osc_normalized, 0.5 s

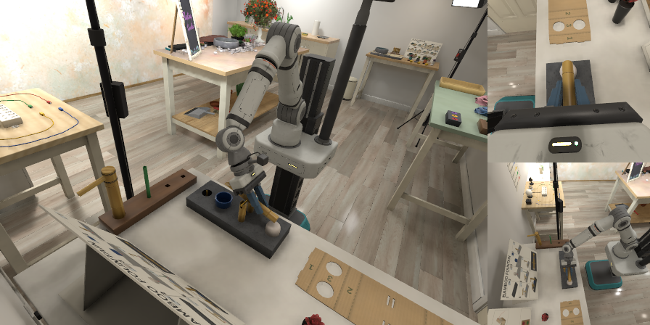R 595 196 110, -1 61 -79, 100 3 1, 23. Base. Camera 1109 433 647, -70 -44 -56, -58 81 10

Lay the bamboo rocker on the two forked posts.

[-0.001, 0.000, -0.069, 0.000, 0.000, 0.000, 0.77, 0.000, 0.000, 0.000]
